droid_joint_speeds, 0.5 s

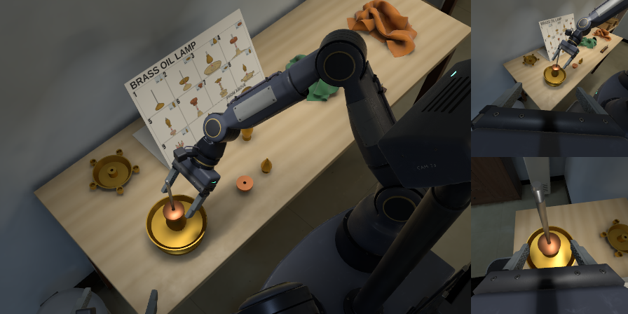R joints -21 46 8 98 29 28 92, 449 132 151, 3 66 -75, 100 -4 0, 84. L joints 40 -10 -24 108 40 89 59, 286 388 337, 58 -61 -54, -73 -69 0, 110. Torso joints 499. Base. Camera -48 428 1199, 39 -39 -84, -70 -71 0

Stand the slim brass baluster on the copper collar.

[0.65, -0.19, 0.23, 0.25, 0.22, -0.13, -0.39, 0.30, 0.00, 0.00, 0.00, 0.00, 0.00, 0.00, 0.00, 0.00, 0.000, 0.000, 0.000, 0.000]
